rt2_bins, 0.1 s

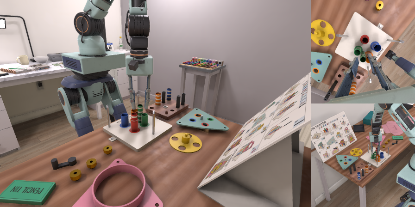R 449 -63 879, 0 0 -100, -68 -74 0, 37. Base. Camera 895 -495 1153, -59 70 -40, 76 65 2

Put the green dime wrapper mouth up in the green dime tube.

0 128 128 128 128 128 128 187 128 128 128
